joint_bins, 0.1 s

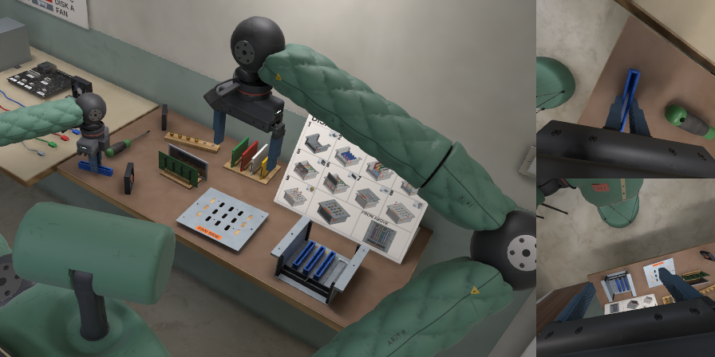R joints 132 29 -75 111 -41 105 -86, 425 2 484, 0 0 -100, 0 100 0, 110. L joints 111 90 -108 112 91 -93 -48, 591 633 20, 0 0 -100, 94 34 0, 14. Torso joints 503. Base. Camera -243 -410 1034, 70 37 -61, 55 -82 13

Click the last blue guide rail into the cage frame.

128 128 128 128 128 128 128 255 130 127 133 128 131 122 129 0 128 128 128 128
